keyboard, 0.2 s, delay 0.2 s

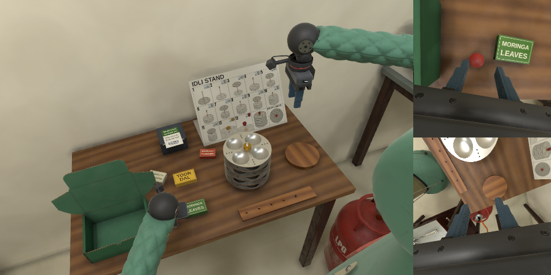R 234 622 775, 0 100 0, -10 0 99, 46. L -192 923 536, -2 93 38, 98 -5 18, 48. Base. Camera 991, -6 71 71, 100 9 0

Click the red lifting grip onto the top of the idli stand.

-
